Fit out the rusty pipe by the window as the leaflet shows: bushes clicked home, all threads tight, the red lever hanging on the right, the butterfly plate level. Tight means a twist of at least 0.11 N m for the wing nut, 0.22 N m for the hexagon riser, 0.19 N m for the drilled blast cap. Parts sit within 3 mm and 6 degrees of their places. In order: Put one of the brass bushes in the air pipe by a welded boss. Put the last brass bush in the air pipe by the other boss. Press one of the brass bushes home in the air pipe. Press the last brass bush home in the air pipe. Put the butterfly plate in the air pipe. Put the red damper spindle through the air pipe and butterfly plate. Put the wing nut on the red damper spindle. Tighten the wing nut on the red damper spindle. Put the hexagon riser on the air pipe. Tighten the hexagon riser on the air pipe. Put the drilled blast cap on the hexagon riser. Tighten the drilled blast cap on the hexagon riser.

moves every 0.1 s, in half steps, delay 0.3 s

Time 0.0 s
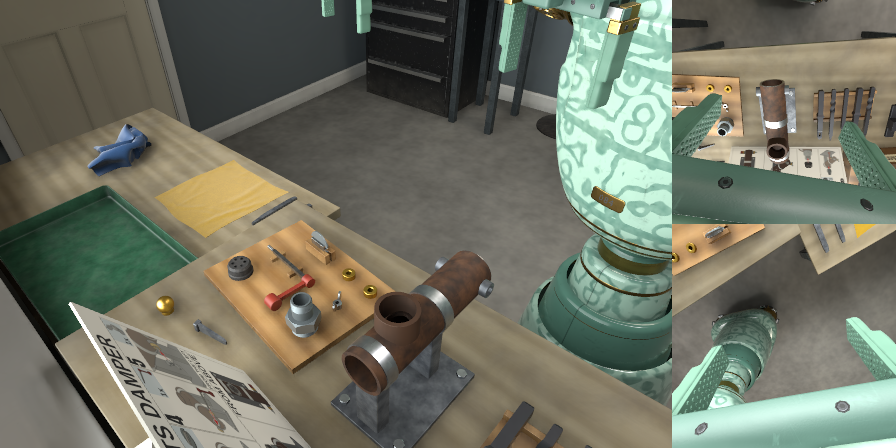C538 R500560467500600500452500588110e534532525 L556556380501600500549499413110e610507332

hold
R502498501 B501497502
L502498501 B503488507
R499500502 B505476515
B508465522
B511456527
L497500501 B513449531
B514445534
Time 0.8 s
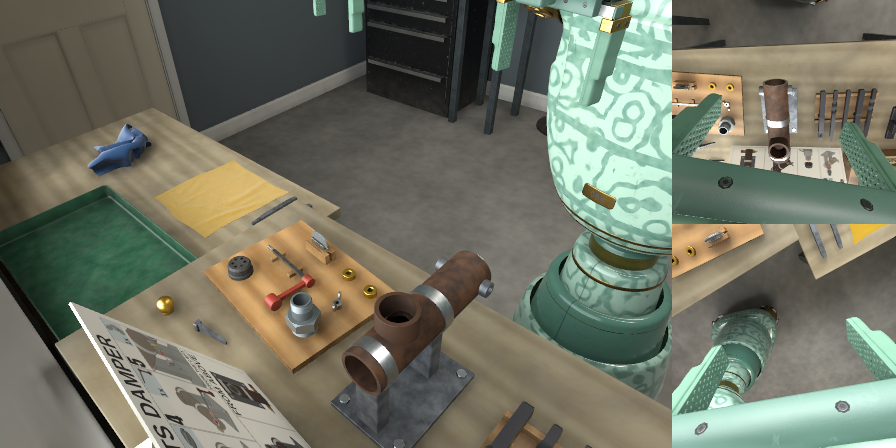C538 R494560468500600500448500586110e524532528 L553555383501600500552500415110e608507337

B514444534
B513446533
B512451530
B510459525
B507469519
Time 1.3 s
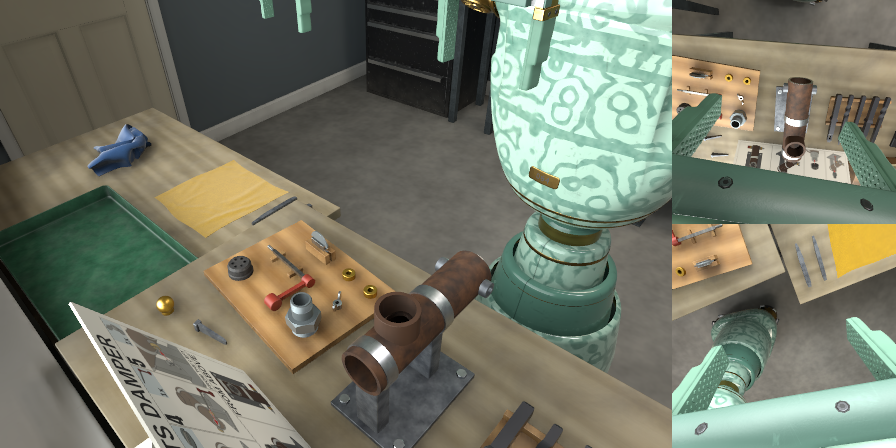C538 R470560471500600500439500579110e494532534 L539556393501600500562499421110e600507354

B504480512
hold
hold
hold
hold
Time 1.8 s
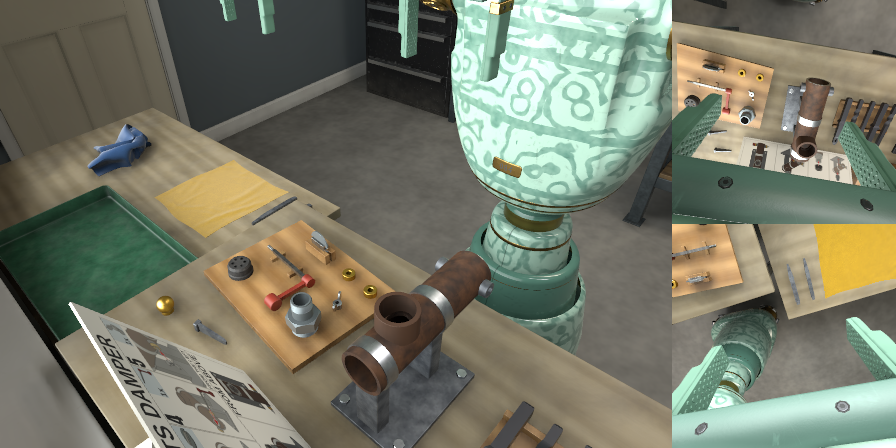C538 R458560472500600500434500575110e479532535 L531556398501600500566499425110e595507362

hold
R508524486495498509460 L493526500499500502460
R520548468490498520460 L485558493497500505460
R528576451488498528460 L476594490496500507460
R537592440487498529474 L467614489493500507474
